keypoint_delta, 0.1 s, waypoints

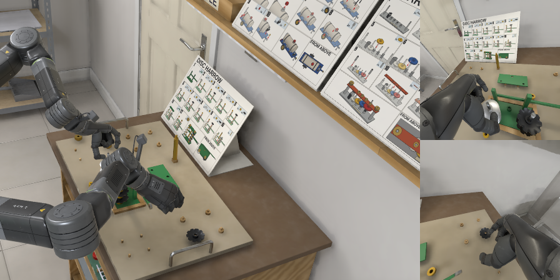R -29 998 1127, 13 91 40, 96 -1 -29, 34, tips 15 13 124, 15 80 125, 7 44 74, -10 40 66, -22 39 59. L -226 1005 1345, 38 91 -20, -47 0 -88, 34, tips 15 -13 111, 15 -81 111, 7 -44 74, -10 -41 66, -21 -39 60. Base. Camera 1157, 5 56 82, 100 -9 0

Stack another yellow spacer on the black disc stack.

R500500501501501500500501498t500501500i500500500m500500499r500501499l500500500 L509491500489500492502500495t500500500i500500500m500500499r500500500l501500499 B500500500
